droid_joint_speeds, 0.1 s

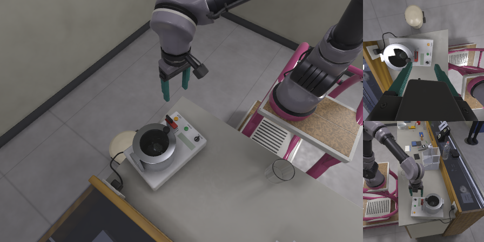R joints 9 15 -38 105 -10 74 32, 593 -420 315, 0 0 -100, -97 24 0, 60. Camera 890 -197 823, -39 -26 -88, -59 80 3

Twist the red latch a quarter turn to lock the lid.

done
